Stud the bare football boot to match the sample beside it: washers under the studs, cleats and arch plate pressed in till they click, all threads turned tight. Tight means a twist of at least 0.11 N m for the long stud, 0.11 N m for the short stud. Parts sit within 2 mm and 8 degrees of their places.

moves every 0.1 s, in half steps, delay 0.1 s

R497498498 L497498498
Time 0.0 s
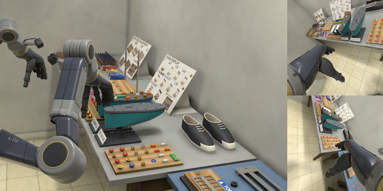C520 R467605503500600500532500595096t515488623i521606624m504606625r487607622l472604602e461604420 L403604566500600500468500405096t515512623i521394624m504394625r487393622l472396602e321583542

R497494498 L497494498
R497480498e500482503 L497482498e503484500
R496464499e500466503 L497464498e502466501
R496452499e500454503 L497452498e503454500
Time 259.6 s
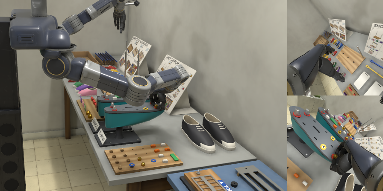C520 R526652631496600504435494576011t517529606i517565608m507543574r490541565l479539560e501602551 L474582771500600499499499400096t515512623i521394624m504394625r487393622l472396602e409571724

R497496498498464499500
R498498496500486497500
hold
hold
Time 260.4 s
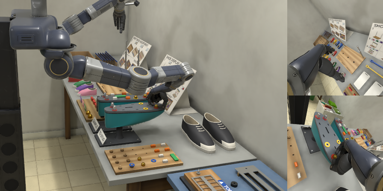C520 R526651631495600503415495552011t517529606i517565608m507543574r490541565l479539560e501598564 L474582771500600499499499400096t515512623i521394624m504394625r487393622l472396602e409571724

R498498496500504500500i501495500
R498498496500508500500t500498500i500495500
R497500498500512500500t500500499i500498499
R498500496500520500500t501504497i501495497m500500497r500500498l500500498
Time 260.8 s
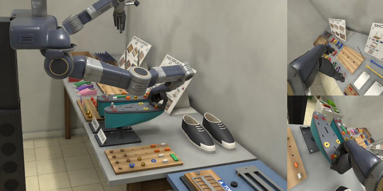C520 R526651632495600503416495555006t517531607i518561608m507543574r490541565l479539560e501598563 L474583771500600499499499400096t515512623i521394624m504394625r487393622l472396602e409571724

R499500494500538500500t501509495i501493495r500500497e504510446
R499500494500560500500t501509496i501493496m500500497l501500497
R499500494500584500500t501509496i501491496m500500497r500500497
R499498494501600498500m500500497r500500497l501501497e482524394
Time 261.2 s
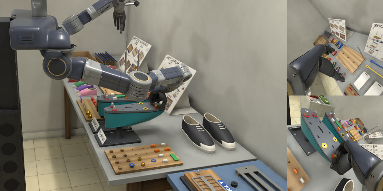C520 R527652631497600503435495576005t517532606i518560607m507544571r490541563l479539558e501601551 L474583771499600499499499400096t515512623i521394624m504394625r487393622l472396602e409571724

R498498496501596498500i502491496m500500497
R498500496502586501500m500500497r500501497l500500498
R497500498502582501500m500500497l500500498e492484453
R497500498501578498500e493498473
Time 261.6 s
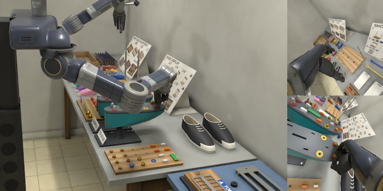C520 R527651631500600505499495600004t517533606i519560608m507544568r490541560l479540555e498604532 L474582771500600499499499400096t515512623i521394624m504394625r487393622l472396602e409571724

R494500498501574498500m500500497r500501497l500501498e485540497
R496500499500576500500e480568518
R496500499500584500500
R496500499498590499500t503508496m500501499r500501499l500501499
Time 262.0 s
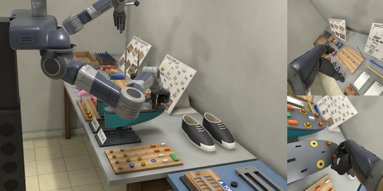C520 R527651630502600504560495580004t516533606i519560608m507544564r490542556l478541552e494612531 L474582771499600499499499400096t515512623i521394624m504394625r487393622l472396602e409571724

R496500499498598499500
R497500500498606499500e510514596
R497500500498612499500e513496613
R497500500498614499500e508488623
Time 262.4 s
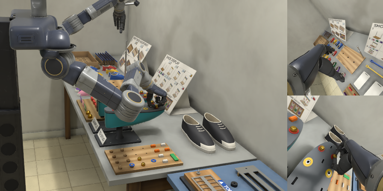C520 R526651630504600502596495528005t517533606i519560608m507545563r490543556l478542551e495616543 L474582771500600500499500400096t515512623i521394624m504394625r487393622l472396602e409571724

R499500502498612499500
R499500502497610500500e488484620
R497500500497594500500e503442596
R499500502497574500500e513414568
